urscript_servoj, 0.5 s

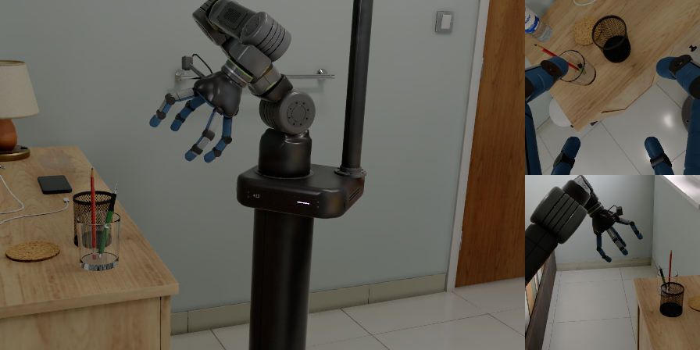R joints 39 42 79 90 103 -95 89, 562 -21 226, 24 -55 -80, -63 53 -56, 118, tips 0 -67 147, 67 0 147, 0 67 147, -67 0 147. Camera 1701 585 488, -90 -35 -25, -37 93 4
servoj([0.6745, 0.7410, 1.3706, 1.5760, 1.8025, -1.6629, 1.5519])
rq_move(55)
set_thumb([0.000, -0.067, 0.147])
set_index([0.067, 0.000, 0.147])
set_middle([0.000, 0.067, 0.147])
set_ring([-0.067, 0.000, 0.147])

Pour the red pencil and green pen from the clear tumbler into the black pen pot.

servoj([0.6557, 0.7702, 1.2555, 1.7464, 1.4917, -1.5083, 1.4142])
rq_move(54)
set_thumb([0.000, -0.068, 0.147])
